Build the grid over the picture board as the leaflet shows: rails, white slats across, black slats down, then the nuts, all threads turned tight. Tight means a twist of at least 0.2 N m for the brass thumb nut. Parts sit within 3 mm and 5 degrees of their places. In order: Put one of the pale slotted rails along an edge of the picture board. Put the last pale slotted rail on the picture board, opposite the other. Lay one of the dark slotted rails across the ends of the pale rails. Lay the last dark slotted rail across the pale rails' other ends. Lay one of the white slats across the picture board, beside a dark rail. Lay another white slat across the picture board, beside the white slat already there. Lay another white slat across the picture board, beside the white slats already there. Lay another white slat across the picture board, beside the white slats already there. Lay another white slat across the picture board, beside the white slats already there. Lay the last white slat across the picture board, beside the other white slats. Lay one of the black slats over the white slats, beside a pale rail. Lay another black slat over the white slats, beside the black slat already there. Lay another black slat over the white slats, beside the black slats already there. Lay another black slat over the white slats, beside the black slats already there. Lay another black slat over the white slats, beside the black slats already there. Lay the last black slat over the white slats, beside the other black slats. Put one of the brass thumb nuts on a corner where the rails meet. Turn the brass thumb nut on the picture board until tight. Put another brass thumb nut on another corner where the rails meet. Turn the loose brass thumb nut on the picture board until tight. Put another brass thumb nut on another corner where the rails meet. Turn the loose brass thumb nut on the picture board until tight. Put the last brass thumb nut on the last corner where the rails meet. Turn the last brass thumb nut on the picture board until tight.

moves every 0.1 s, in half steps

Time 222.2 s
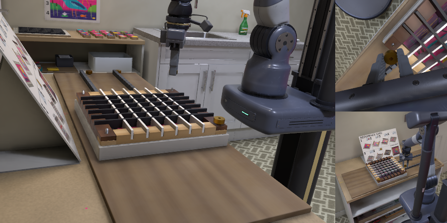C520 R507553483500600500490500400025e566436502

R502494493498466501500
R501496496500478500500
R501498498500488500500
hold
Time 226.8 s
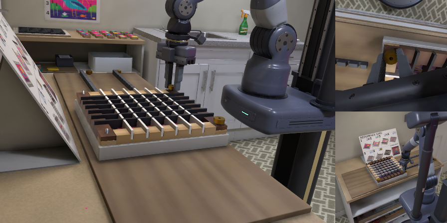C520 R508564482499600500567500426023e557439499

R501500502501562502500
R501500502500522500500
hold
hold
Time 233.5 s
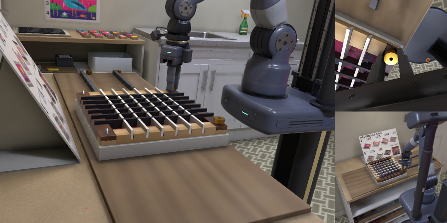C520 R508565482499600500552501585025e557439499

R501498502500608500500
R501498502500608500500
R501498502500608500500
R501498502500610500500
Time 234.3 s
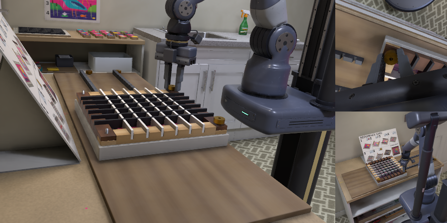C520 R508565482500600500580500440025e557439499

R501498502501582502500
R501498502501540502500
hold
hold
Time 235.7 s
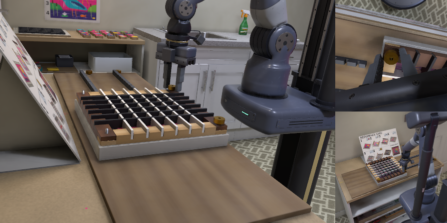C520 R508565483499600500583501445033e557439499

R500498500500390500500
R500498500500392500500
R501500502500392500500
R501500502500390500500
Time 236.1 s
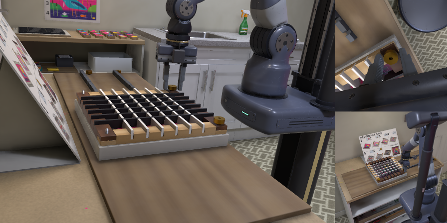C520 R508565482499600500597501525033e557439499

R501500502500392500500
R501500502500392500500
R501500502499392498500
R500498500501390498500
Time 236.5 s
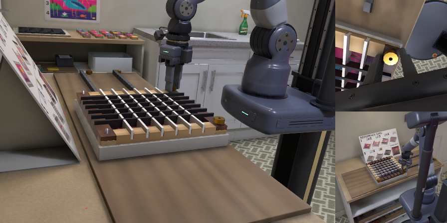C520 R508565483499600499546501589033e557439499

R500498500500392500500
R501500502500392500500
R501500502500392500500
R500500500500390500500
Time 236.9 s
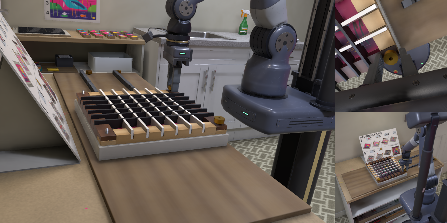C520 R508565483499600500465500594033e557439499

R500498500500392500500
R502498501500392500500
R501500502500390500500
R501500502500390500500
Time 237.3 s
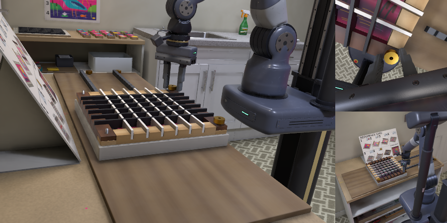C520 R508565483499600500412499547033e557439499

R500500500500392500500
R500500500500392500500
R501500502500392500500
R501498502500392500500
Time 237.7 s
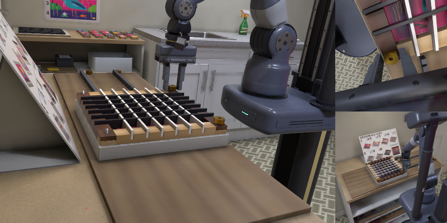C520 R508565483499600499410499456033e557439499

R501498502500392500500
R500500500500392500500
R500500500500390500500
R501498502500392500500
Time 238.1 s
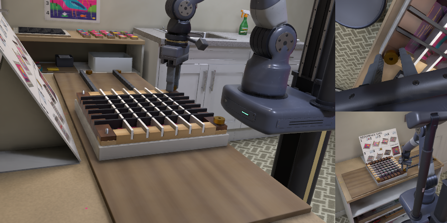C520 R508565482499600500472499404033e557439499

R502498501500416500500
R502500501500458500500
hold
hold
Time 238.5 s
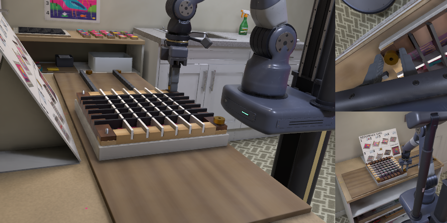C520 R508565483499600500510500401033e557439499

hold
R500500500500502500467
hold
hold
hold
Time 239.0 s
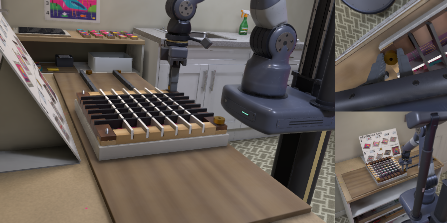C520 R508565482499600500509500400024e557439499

R501498502500524500500
R501498502500568500500
R501498502501600502500
R501498502501608502500
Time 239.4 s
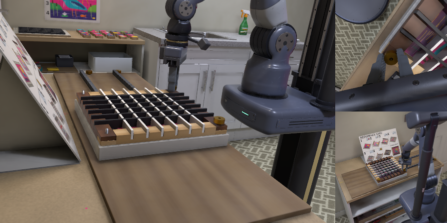C520 R508565482499600500466500406024e557439499

R501498502500610500500
R501498502498610501500
R501498502500608500500
R501498502500608500500
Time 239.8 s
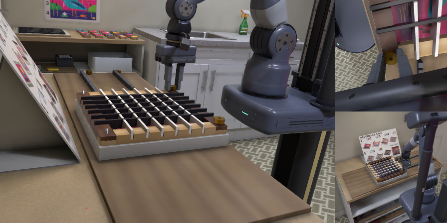C520 R508565482499600500408499462024e557439499

R501498502500610500500
R501498502500610500500
R501498502500610500500
R501498502500610500500
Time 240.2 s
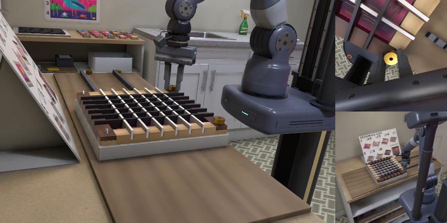C520 R508565482499600500406499534023e557439499

R501498502500608500500
R501498502500610500500
R501498502501610502500
R501498502501610502500
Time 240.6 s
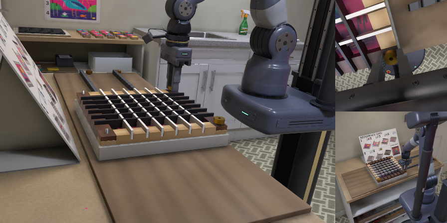C520 R508565482499600500472500596023e557439499

R501498502500608500500
R501498502500610500500
R501498502500610500500
R501498502500610500500
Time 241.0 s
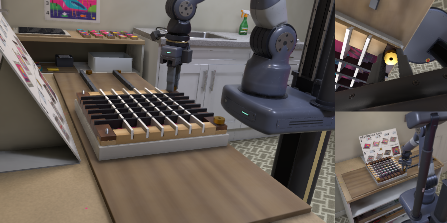C520 R508565482499600500552501586023e557439499

R501498502500610500500
R501498502500610500500
R501498502500608500500
R501498502501610502500
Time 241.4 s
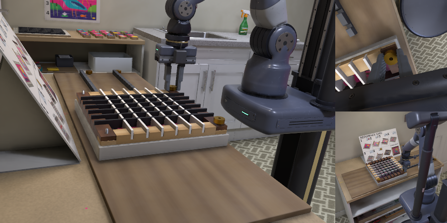C520 R508565482499600500598501520023e557439499

R501498502501610502500
R501498502500610500500
R501498502500610500500
R501498502501608502500
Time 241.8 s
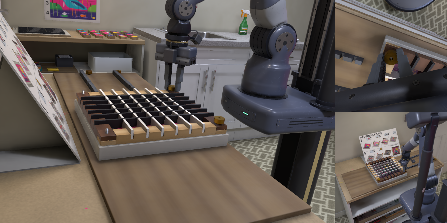C520 R508565482500600500580500441023e557439499

R501498502501586502500
R501498502500540500500
hold
hold
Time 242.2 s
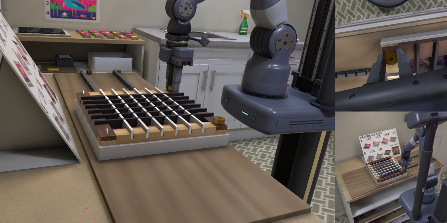C520 R508565482499600500551500414023e557439499

R501498502500500500510
hold
hold
hold
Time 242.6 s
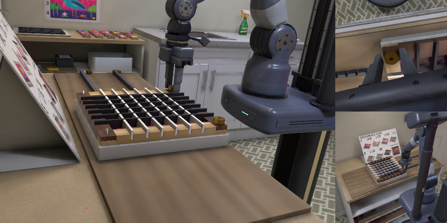C520 R508565483499600500551500414033e557439499

R500500500500492500500
R502500499500452500500
R502498501500412500500
R501498502500396500500
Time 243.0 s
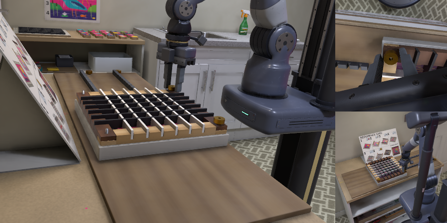C520 R508565482499600500571500430033e557439499

R501500502500392500500
R500500500500390500500
R500500500500392500500
R501500502500390500500
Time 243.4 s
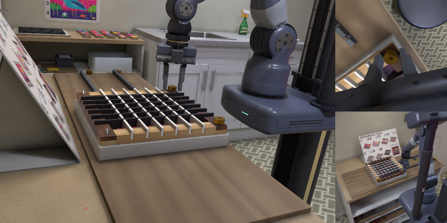C520 R508565482499600500599501515033e557439499

R501500502500390500500
R501498502500390500500
R500498500500390500500
R501500502502390499500
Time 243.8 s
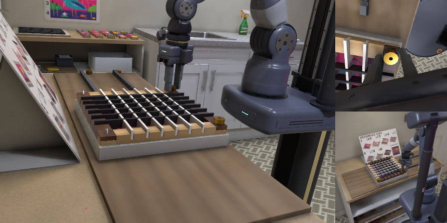C520 R508565483499600500555501583033e557439499

R501500502502390499500
R500500500499390498500
R500498500499392498500
R501498502500390500500
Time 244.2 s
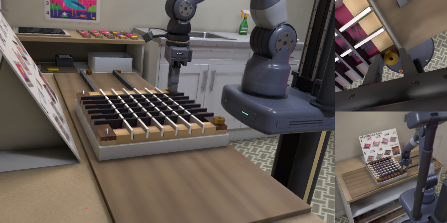C520 R508565482499600500486500599033e557439499

R502500501500390500500
R501500502500390500500
R500500500500392500500
R500498500500392500500
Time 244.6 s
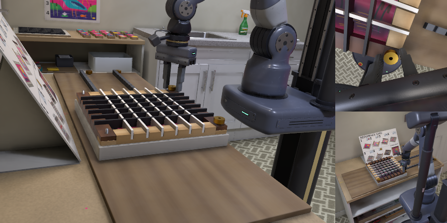C520 R508565483499600500412499547033e557439499

R501498502500392500500
R501500502500392500500
R501500502500392500500
R500500500500390500500
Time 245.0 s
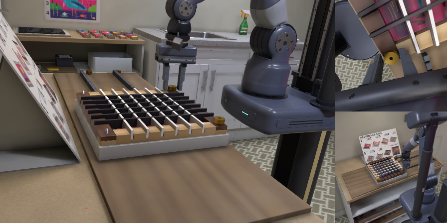C520 R508565483499600500406499466033e557439499

R500500500500392500500
R502500501500390500500
R501498502500390500500
R500498500500392500500
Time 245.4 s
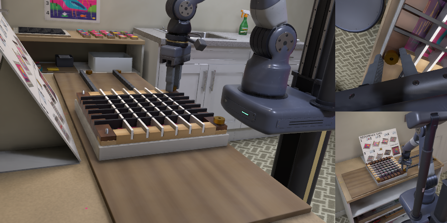C520 R508565483499600500462499408033e557439499

R500500500500398500500
R501500502500436500500
R501500502500478500500
hold
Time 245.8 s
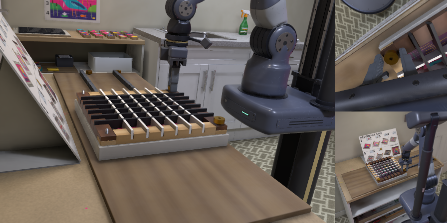C520 R508565483499600500510500400033e557439499

hold
R501498502500500500467
hold
hold
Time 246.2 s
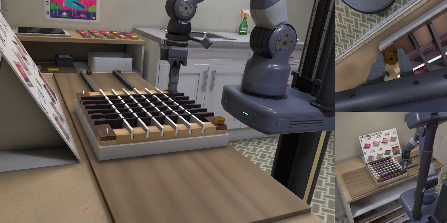C520 R508565482499600500510500401025e557439499

hold
R501500502500526500500
R501500502500570500500
R501500502500600500500
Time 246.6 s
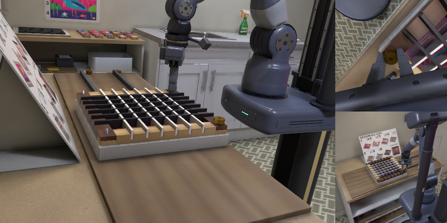C520 R508565482500600500475500403025e557439499

R501500502501608502500
R501500502501608502500
R501500502500610500500
R501500502500610500500
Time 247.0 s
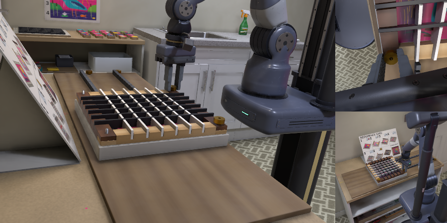C520 R508565482499600500412499453025e557439499

R501500502500608500500
R501500502500610500500
R501500502500608500500
R501500502501610502500
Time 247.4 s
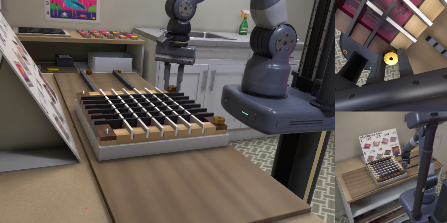C520 R508565482500600500406500534025e557439499

R501500502501610502500
R501500502500610500500
R501500502500608500500
R501500502501608502500
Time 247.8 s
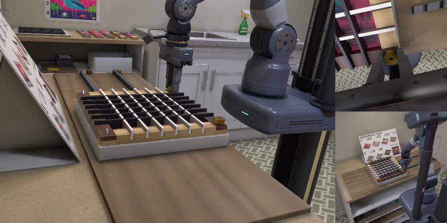C520 R508565482500600500461500592025e557439499

R501500502501610502500
R501500502500610500500
R502500501500610500500
R502500501501610502500
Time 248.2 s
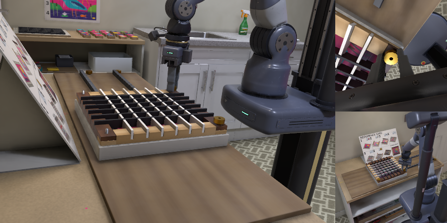C520 R508565482499600500543500590025e557439499

R502500501501608502500
R502500501500610500500
R502500501498608501500
R501500502498610501500
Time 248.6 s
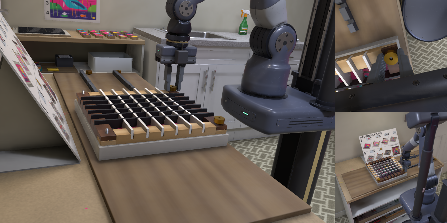C520 R508565483499600500596501529025e557439499

R501498502500610500500
R501498502500608500500
R501498502500608500500
R501498502500610500500
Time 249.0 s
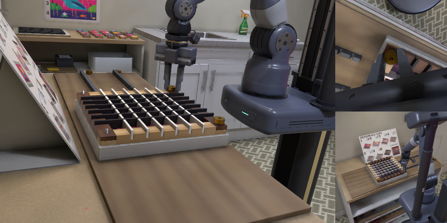C520 R508565483499600500586500448025e557439499

R501498502500608500500
R501498502501582502500
R501498502500540500500
R501498502500510500500
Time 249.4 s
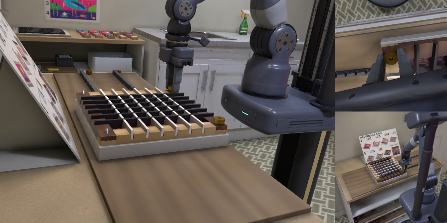C520 R508565483499600500552500414025e557439499

hold
hold
R501498502500500500510
R501498502500500500508
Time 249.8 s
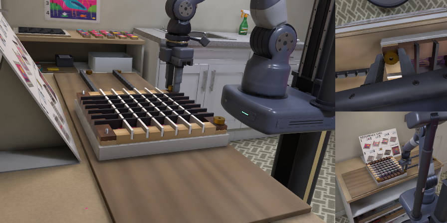C520 R508565483499600500551500414033e557439499

hold
R500500500
R500500500500476500500
R500500500500432500500
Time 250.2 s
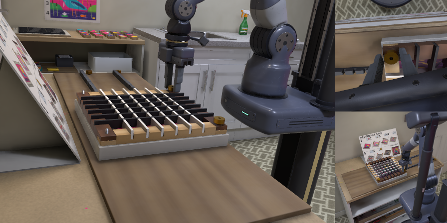C520 R508565483499600500563500422033e557439499

R502500501500402500500
R502500501500394500500
R501498502500394500500
R500498500500392500500
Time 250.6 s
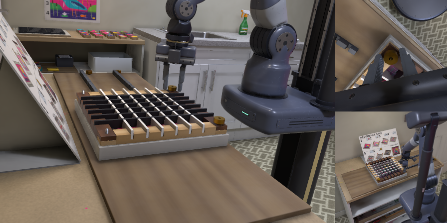C520 R508565483499600500600501492033e557439499

R500500500500394500500
R501500502499394498500
R501500502499392498500
R501500502500392500500
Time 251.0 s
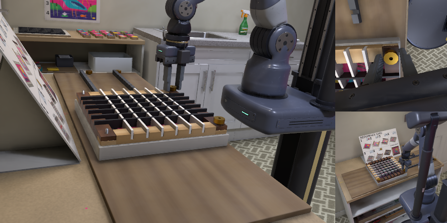C520 R508565483499600500574501567033e557439499

R501500502500394500500
R500498500500394500500
R500498500500396500500
R501500502500394500500
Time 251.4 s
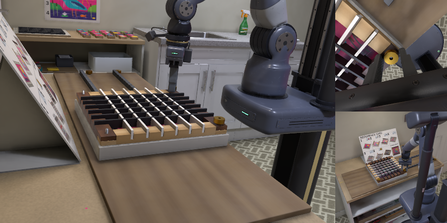C520 R508565482499600500503500600033e557439499

R501500502500394500500
R501500502500394500500
R502500499502392499500
R502500499502394499500
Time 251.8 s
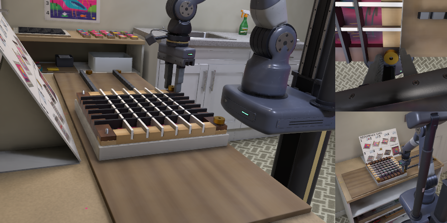C520 R508565482499600500429499571033e557439499

R501498502499394498500
R499498502499392498500
R500500500500392500500
R500500500500394500500
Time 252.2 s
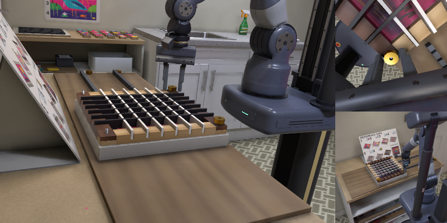C520 R508565482499600500400499496033e557439499

R501498502500418500500
R501498502500462500500
hold
hold
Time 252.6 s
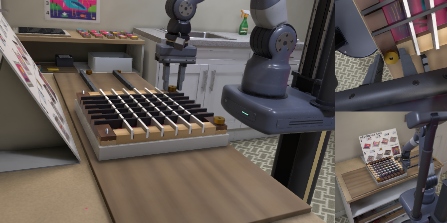C520 R508565483499600500405499469033e557439499

R501500502500502500467
hold
hold
hold
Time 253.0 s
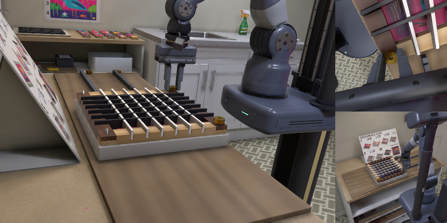C520 R508565483499600500405499470024e557439499

R502500499500506500500
R502500499500546500500
R502500499500588500500
R500500500500606500500
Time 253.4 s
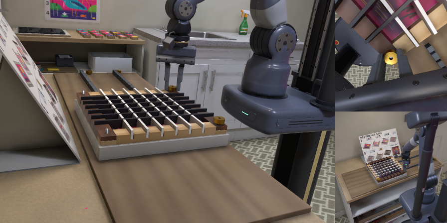C520 R508565483500600500401500514023e557439499

R500500500501610502500
R500500500501610502500
R500500500498612501500
R501500502498610501500
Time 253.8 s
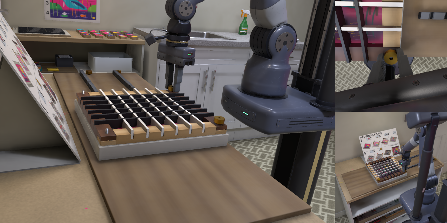C520 R508565483500600500444500583023e557439499

R501500502501610502500
R501500502501610502500
R501500502501610502500
R501500502500610500500
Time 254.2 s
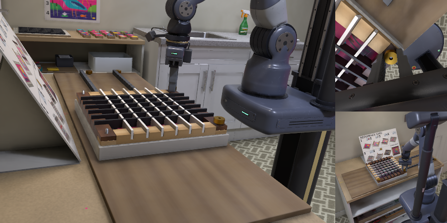C520 R508565482499600500523500597023e557439499

R501500502500610500500
R501500502501612502500
R501500502501612502500
R501500502500614500500
